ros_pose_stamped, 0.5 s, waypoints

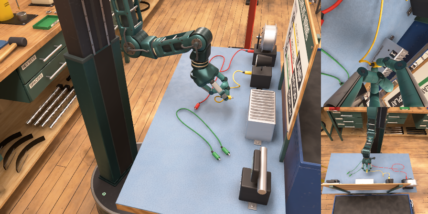R 460 57 91, 61 18 -77, 73 23 64, 21, tips 0 29 104, 12 7 150, -11 7 149. Base. Camera 772 -784 779, -45 63 -64, 84 54 -6
pose: {position: {x: 0.4599, y: 0.0566, z: 0.0905}, orientation: {x: 0.558, y: 0.757, z: 0.269, w: 0.207}}
gripper: {position: 0.0209}
thumb: {thumb_x: 0.0000, thumb_y: 0.0291, thumb_z: 0.1036}
index: {index_x: 0.0120, index_y: 0.0069, index_z: 0.1500}
middle: {middle_x: -0.0114, middle_y: 0.0066, middle_z: 0.1493}
base: {forward: 0.0000, left: 0.0000, turn_left: 0.000}

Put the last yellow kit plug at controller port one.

pose: {position: {x: 0.4690, y: 0.0800, z: 0.0680}, orientation: {x: 0.567, y: 0.762, z: 0.249, w: 0.189}}
gripper: {position: 0.0063}
index: {index_x: -0.0010, index_y: -0.0005, index_z: 0.1422}
middle: {middle_x: 0.0019, middle_y: -0.0010, middle_z: 0.1410}
